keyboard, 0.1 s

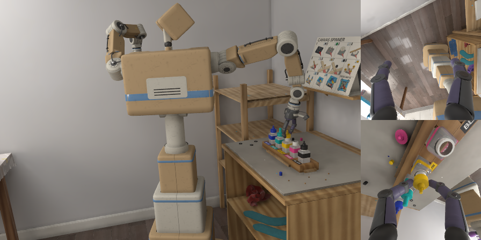R 517 539 1654, -15 97 17, -74 0 -67, 29, tips 0 -23 145, 0 23 147. L -283 228 2147, 0 100 0, 99 0 -14, 126, tips 0 75 146, 0 -74 147. Base. Camera 679, -2 24 97, 100 8 0

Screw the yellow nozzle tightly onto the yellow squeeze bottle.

R> a1 f1 x15
